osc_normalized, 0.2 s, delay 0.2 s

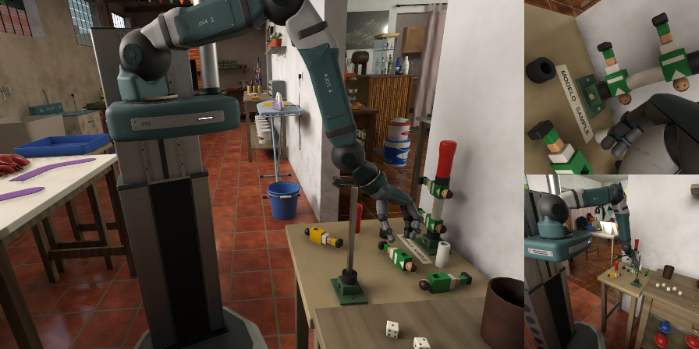R 394 498 80, 38 -4 -92, 11 99 0, 33, tips 15 22 124, 21 69 125, 4 71 125. Base. Camera 856 -30 467, -88 34 -33, 37 93 -4

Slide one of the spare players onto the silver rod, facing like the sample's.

[0.012, 0.005, -0.105, 0.000, 0.000, 0.000, 0.31, 0.000, 0.000, 0.000, 0.000, 0.000, 0.000, 0.000, 0.000, 0.000, 0.000, 0.000, 0.000]
